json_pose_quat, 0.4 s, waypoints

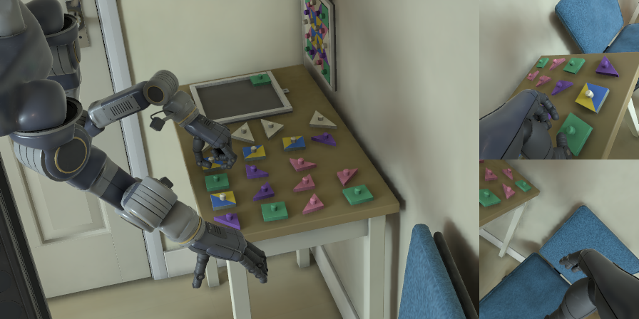R 342 -319 92, 0 0 -100, 100 0 0, 96, tips 15 -12 123, 21 106 124, 4 106 125, -13 107 122, -28 104 102. L 400 124 39, 4 -2 -100, -85 52 -5, 12, tips 18 -28 106, 18 -66 107, 6 -43 74, -10 -40 66, -22 -39 60. Base. Camera 226 -1346 1001, 13 83 -54, 97 -21 -9
{"right": {"position": [0.342, -0.319, 0.092], "rotation": [0.001, -0.707, -0.707, 0.001], "gripper": 0.096, "thumb": [0.015, -0.012, 0.123], "index": [0.021, 0.106, 0.124], "middle": [0.004, 0.106, 0.125], "ring": [-0.013, 0.107, 0.122], "little": [-0.028, 0.104, 0.102]}, "left": {"position": [0.400, 0.124, 0.039], "rotation": [0.012, -0.489, 0.872, -0.019], "gripper": 0.012, "thumb": [0.018, -0.028, 0.106], "index": [0.018, -0.066, 0.107], "middle": [0.006, -0.043, 0.074], "ring": [-0.010, -0.040, 0.066], "little": [-0.022, -0.039, 0.060]}, "base": [0.000, 0.000, 0.000]}

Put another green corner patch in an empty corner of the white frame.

{"left": {"position": [0.397, 0.119, 0.031], "rotation": [0.010, -0.478, 0.878, -0.021], "thumb": [0.018, -0.027, 0.107], "little": [-0.021, -0.039, 0.060]}}
